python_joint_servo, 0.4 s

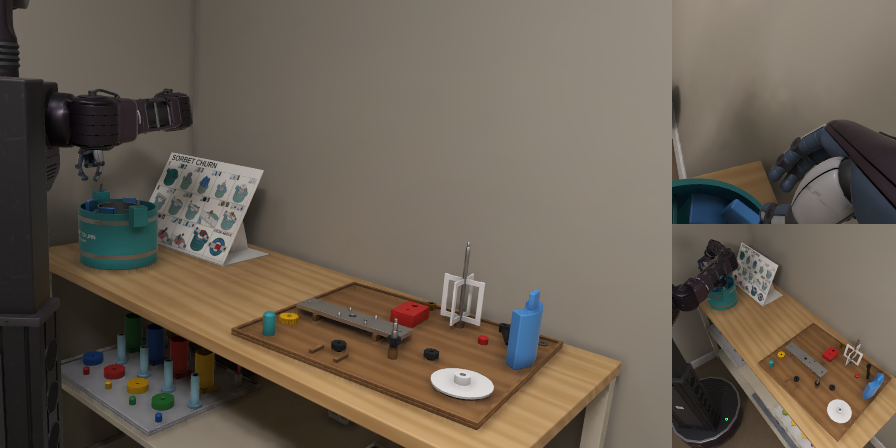R joints 93 25 -101 67 128 -58 -51, 565 -15 232, -7 3 -100, 14 99 2, 17, tips 12 24 104, 20 54 105, 5 54 105, -8 34 54, -18 33 48. Torso joints 738. Base. Camera -1237 -527 547, 97 -9 -22, -8 -99 7
arm.servo_j([1.622, 0.435, -1.758, 1.170, 2.232, -1.009, -0.882])
arm.gripper.move(0.017)
arm.move_thumb(0.012, 0.024, 0.104)
arm.move_index(0.020, 0.054, 0.105)
arm.move_middle(0.005, 0.054, 0.105)
arm.move_ring(-0.008, 0.034, 0.054)
arm.move_little(-0.018, 0.033, 0.048)
torso.move(0.738)
base.move(0.000, 0.000, 0.000)

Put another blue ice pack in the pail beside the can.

arm.servo_j([1.582, 0.440, -1.771, 1.196, 2.183, -0.940, -0.880])
arm.move_thumb(0.012, 0.025, 0.104)
arm.move_index(0.019, 0.053, 0.105)
arm.move_middle(0.006, 0.054, 0.105)
arm.move_ring(-0.008, 0.034, 0.055)
arm.move_little(-0.018, 0.033, 0.050)
